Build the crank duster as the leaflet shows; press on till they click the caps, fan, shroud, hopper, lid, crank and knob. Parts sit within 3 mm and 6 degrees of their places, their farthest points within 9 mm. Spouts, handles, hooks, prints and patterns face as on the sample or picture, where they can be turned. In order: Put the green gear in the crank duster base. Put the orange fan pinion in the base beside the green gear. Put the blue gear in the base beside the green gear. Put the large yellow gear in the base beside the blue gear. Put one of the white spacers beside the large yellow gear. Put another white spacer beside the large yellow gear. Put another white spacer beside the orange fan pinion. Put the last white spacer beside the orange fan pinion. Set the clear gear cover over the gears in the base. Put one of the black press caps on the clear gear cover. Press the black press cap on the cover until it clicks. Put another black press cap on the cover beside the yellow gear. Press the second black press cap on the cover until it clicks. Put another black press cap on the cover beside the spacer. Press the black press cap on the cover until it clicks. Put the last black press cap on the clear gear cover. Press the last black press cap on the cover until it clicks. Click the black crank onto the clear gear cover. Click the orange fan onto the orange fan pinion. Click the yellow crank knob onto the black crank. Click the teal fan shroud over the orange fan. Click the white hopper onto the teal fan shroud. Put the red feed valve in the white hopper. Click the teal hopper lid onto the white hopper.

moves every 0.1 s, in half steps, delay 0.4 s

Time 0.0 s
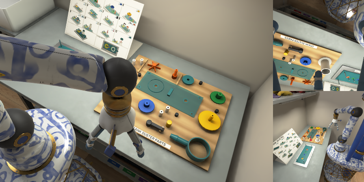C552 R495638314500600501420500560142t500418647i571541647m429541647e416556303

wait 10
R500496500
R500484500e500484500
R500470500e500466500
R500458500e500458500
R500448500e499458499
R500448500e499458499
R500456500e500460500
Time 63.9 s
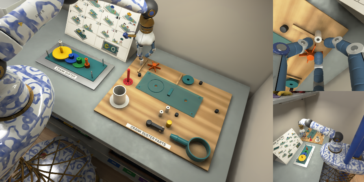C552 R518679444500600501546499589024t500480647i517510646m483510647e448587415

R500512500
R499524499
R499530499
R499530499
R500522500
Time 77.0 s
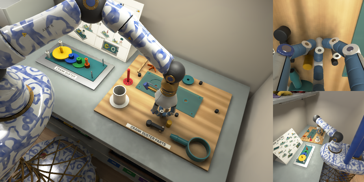C552 R538688367501600501588499547012t500486647i514507648m488506647e470586389

R429444545e433440540
R419456552e428442538
R413468552e423448533
R412478553e423456530
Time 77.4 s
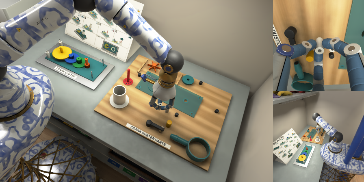C552 R534677370502600501588498547011t500487646i514508646m489506647e464576392

R410484557
R410490557
R409492556
R412492556e422474515
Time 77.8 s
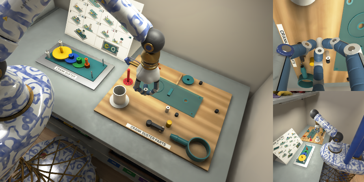C552 R517667380502600501588498547011t500487646i514508646m489506647e448563400

R413494554e422478512
R412494556e424478505
R410494554e422480501
R413496554
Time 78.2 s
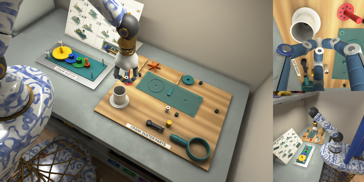C552 R496664392502600501588498547011t500487646i514508646m489506647e430554404

R415502553
R425518546
R440534539500500503500
R466542522i497497499e491520523
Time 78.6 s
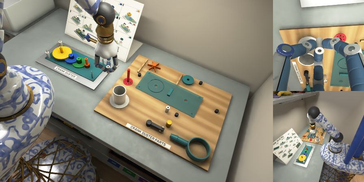C552 R477663404502600501588498547011t500487646i514508646m489506647e412548405

R489542508
R499526501
hold
hold
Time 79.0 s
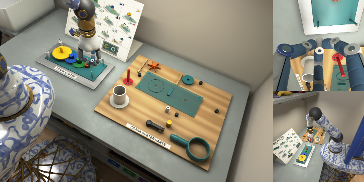C552 R459667414501600500588499547011t500487646i514508646m489506647e401548405

hold
R500506497
R499510496
R499510496
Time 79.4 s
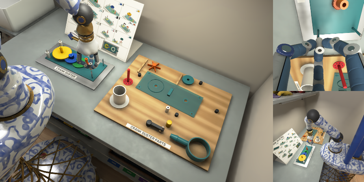C552 R458673415500600500588500547011t500487646i514507647m489506647e402551409

R500508497
R500508500
R500510500
R500512500
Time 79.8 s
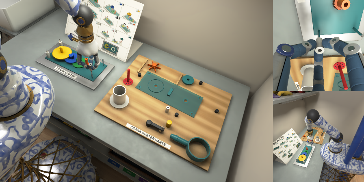C552 R458674415500600500588500547011t500487646i514507647m489506647e403551409

R500510500
hold
hold
R500500500
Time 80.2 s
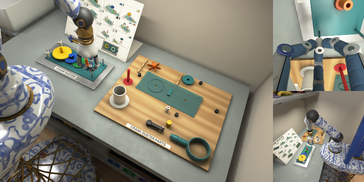C552 R458676415500600500588500547011t500487646i514507647m489506647e404552410

hold
R500504500i497498498m503499498
R500528500t500501500i499499500m501500500
R500550500t500499500i501500500m499500500
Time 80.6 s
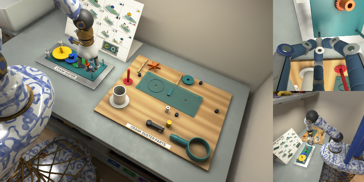C552 R458677415500600500588500547011t500487646i514507647m489506647e404553410

R500548500t500498500i501501500m499500500e520530523
R500532500t500498500i502501500m498501500
R500516500t500497500i503502500m498501500
Rt500495500i504502500m495503500
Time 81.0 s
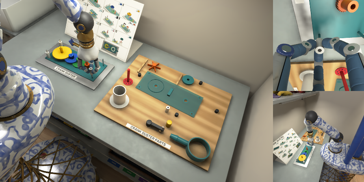C552 R458682415500600500588500547013t500487647i515508647m488507647e406554412

Ri502501500
Ri500501500
R500496500t500498500i500501500
R500476500t500493500i505504500m494504500
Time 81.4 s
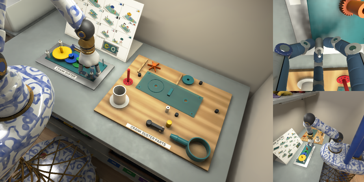C552 R458688415500600500588500547018t500484647i517509647m486508647e409559415

R504454499t500488500i509506500m490506500
R520434489t500490500
R538424479
R561436471e513480479
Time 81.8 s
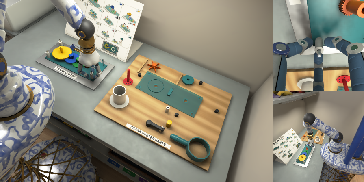C552 R458687415500600500588500547025t500480647i518510647m482510647e409559415

R580454461e537496492
R589472457e555506496
R592486454e566516499
R594494453e572522499
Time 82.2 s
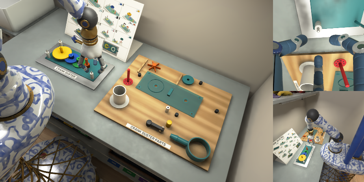C552 R464672412500600501588499547046t500469647i527516647m473515647e407551409

R592500454e575526496
R594506453e576530492
R592508454e576534489
R592506454e575536485
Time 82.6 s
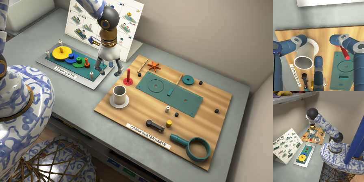C552 R484667402500600501588500547047t500468647i527516647m473516647e418553407

R592506454e575538479
R592508454e572540474
R594508453e572544468
R592508454e571546464
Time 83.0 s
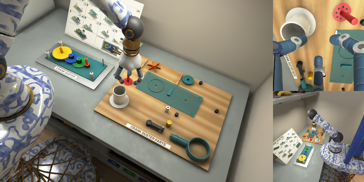C552 R505668392500600500588500547047t500468647i527516647m473516647e436560406

R592510454e570550460
R589520457
R580530461
R555538474
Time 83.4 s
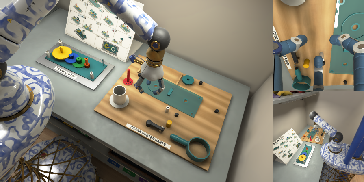C552 R525670382500600500588500547047t500468647i527516647m473516647e453569401

R528540489
R509524497
R503508500
hold
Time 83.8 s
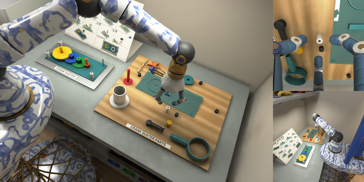C552 R544675373499600500588501547047t500468647i527516647m473516647e468582390

hold
R499508501500502497500t500503500i497498500m504498500
R497520500t500505500i495497500m506497500
R497528500t500505500i495497500
R500528500t500505500i495497500m506497500
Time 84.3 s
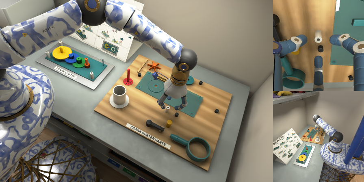C552 R546680372500600501588499547047t500468647i527516647m473516647e472587388

R500524500t500505500i495497500m506497500
R500520500t500505500i495497500m506497500
R500514500t500505500i495497499m506496499
R500508500t500505500i495497499m506496499
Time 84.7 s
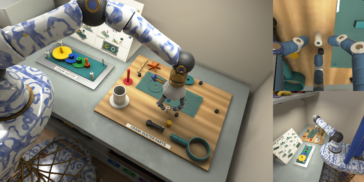C552 R546683373501600501589499546038t500473647i523514647m477513647e472588388

Rt500505500i495497500m505497500
Rt500505500m504497500
R500500500t500505500i496497500m504497500
Rt500505500i495497500m505497500
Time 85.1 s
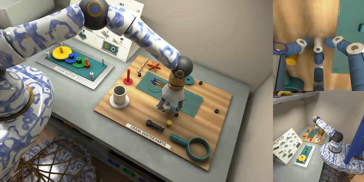C552 R546688373501600501589499546024t500479647i517510647m484510647e473591388

R500498500t500501499i499499499m502499499
R499482501t500504498i496497497m505497497e496496507
R494464506
R480444517
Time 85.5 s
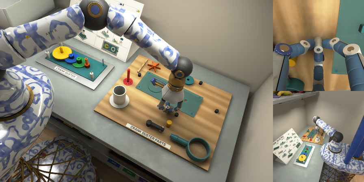C552 R546688373501600501589498546013t500485647i513508647m489507647e473591388

R466432528i496498498
R450436543
R437446553
R430458560e435450545
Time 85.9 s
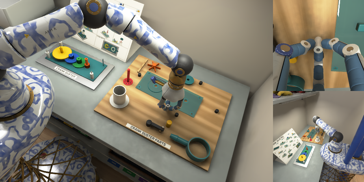C552 R545685373501600501589498546011t500485647i512507646m490506647e472589389

R427468563e432458545
R424474566e430460540
R423480564e430464535
R423482564e430470529
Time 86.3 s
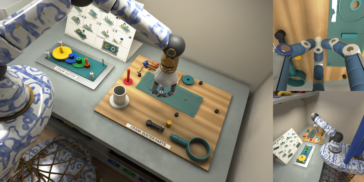C552 R535671382502600501589498546011t500485647i512507646m490506647e461575397

R422484566e430472526
R423484567500500503500e430474523
R424484566e431478518
R424486563e432480514
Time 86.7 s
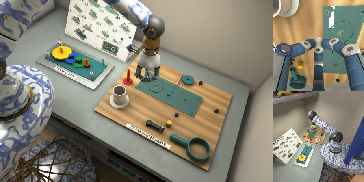C552 R518665396502600501589498546011t500485647i512507646m490506647e445566405

R424486563e432482511
R426488564e433484509
R424492566e435490508
R424500566e439496509
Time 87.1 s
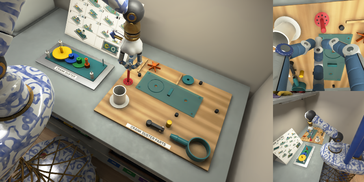C552 R501662410501600501589498546011t500485647i512507646m490506647e428560410

R429512562e446504511
R439534552
R456552538
R476556521
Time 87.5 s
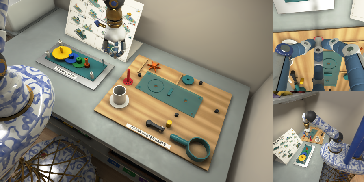C552 R483659424501600501589499546011t500485647i512507646m490506647e413556412

R493546507
R500526500
hold
hold
